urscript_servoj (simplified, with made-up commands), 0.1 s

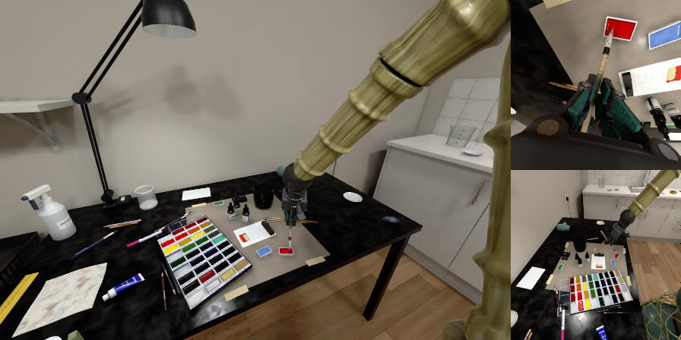R joints 162 16 -1 129 -62 -25 75, 626 -340 102, 31 -16 -94, 47 88 0, 10. Torso joints 429. Base. Camera 138 -32 561, 86 -29 -42, -32 -95 0
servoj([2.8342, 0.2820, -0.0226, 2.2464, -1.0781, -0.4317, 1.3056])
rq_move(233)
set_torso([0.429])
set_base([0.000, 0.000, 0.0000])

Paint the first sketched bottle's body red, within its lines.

servoj([2.8444, 0.2858, 0.0135, 2.2174, -1.0165, -0.5017, 1.2914])
rq_move(255)
set_base([0.000, 0.000, 0.0001])
